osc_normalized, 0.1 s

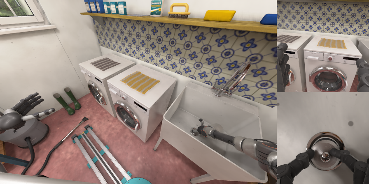R 574 -519 31, 37 9 -93, 23 -97 0, 29, tips 0 -25 145, 23 92 138, 0 22 145, -23 92 138. L 393 511 555, 88 -47 -7, -47 -88 -3, 126, tips 0 76 145, 23 -74 147, 0 -74 147, -23 -74 147. Base. Camera 133 6 920, 73 6 -68, 8 -100 0

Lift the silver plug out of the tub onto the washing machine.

[0.000, 0.000, 0.000, 0.000, 0.000, 0.000, 0.42, 0.000, 0.000, 0.000, 0.000, 0.006, -0.011, 0.000, 0.000, 0.000, 0.000, 0.006, -0.011, 0.000, 0.000, 0.000, 0.000, 0.000, 0.000, -1.00, 0.000, 0.000, 0.000, 0.000, 0.000, 0.000, 0.000, 0.000, 0.000, 0.000, 0.000, 0.000, 0.000, 0.000, 0.000]
